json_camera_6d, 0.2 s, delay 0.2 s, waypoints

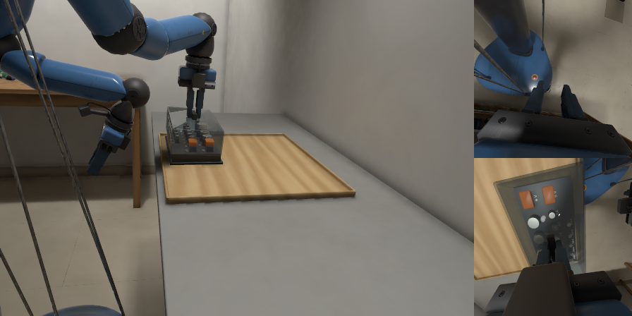R -119 -124 1048, -12 94 32, -97 -4 -25, 13. L -374 20 1002, -53 81 24, -24 -41 88, 35. Base. Camera 1121, 7 -94 -32
{"right": {"position": [-0.119, -0.124, 1.048], "rotation": [0.220, 0.345, -0.912, -0.968, -0.040, -0.249], "gripper": 0.013}, "left": {"position": [-0.374, 0.020, 1.002], "rotation": [-0.812, -0.414, -0.410, -0.236, -0.410, 0.881], "gripper": 0.035}, "base": [0.000, 0.000, 0.000]}

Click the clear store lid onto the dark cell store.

{"right": {"position": [-0.125, -0.120, 1.052], "rotation": [0.222, 0.326, -0.919, -0.973, 0.009, -0.232], "gripper": 0.000}, "left": {"position": [-0.374, 0.019, 1.002], "rotation": [-0.812, -0.414, -0.410, -0.236, -0.410, 0.881], "gripper": 0.035}, "base": [0.000, -0.001, 0.001]}
